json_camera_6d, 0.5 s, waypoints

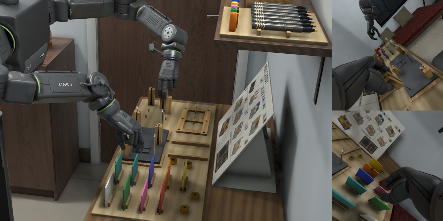R -103 101 1388, -4 90 44, 99 10 -11, 18, tips 13 24 105, 20 55 106, 5 55 105, -8 34 56, -18 32 50. L -8 -56 1693, -4 90 43, 17 -42 89, 17, tips 12 -24 104, 20 -54 105, 5 -54 105, -8 -36 47, -18 -35 42. Base. Camera 868, 4 -90 -44
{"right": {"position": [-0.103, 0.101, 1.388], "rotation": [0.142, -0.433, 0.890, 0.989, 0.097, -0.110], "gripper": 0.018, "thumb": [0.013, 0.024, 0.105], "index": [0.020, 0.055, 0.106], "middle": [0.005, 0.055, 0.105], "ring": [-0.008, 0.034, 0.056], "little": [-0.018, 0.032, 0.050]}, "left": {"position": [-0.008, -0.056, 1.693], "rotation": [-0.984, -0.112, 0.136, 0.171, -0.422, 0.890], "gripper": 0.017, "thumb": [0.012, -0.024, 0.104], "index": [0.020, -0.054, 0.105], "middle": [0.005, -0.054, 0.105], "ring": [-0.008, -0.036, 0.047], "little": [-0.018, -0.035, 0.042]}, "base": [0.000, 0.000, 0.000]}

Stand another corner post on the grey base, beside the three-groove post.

{"right": {"position": [-0.103, 0.101, 1.388], "rotation": [0.142, -0.433, 0.890, 0.989, 0.097, -0.110], "gripper": 0.019, "thumb": [0.013, 0.024, 0.105], "index": [0.020, 0.055, 0.106], "middle": [0.005, 0.055, 0.105], "ring": [-0.008, 0.034, 0.056], "little": [-0.018, 0.033, 0.050]}, "left": {"position": [-0.010, -0.023, 1.709], "rotation": [-0.983, -0.117, 0.143, 0.180, -0.422, 0.889], "gripper": 0.002, "thumb": [0.013, -0.039, 0.099], "index": [0.019, -0.046, 0.103], "middle": [0.005, -0.046, 0.102], "ring": [-0.009, -0.035, 0.047], "little": [-0.018, -0.035, 0.042]}, "base": [0.000, 0.000, 0.000]}
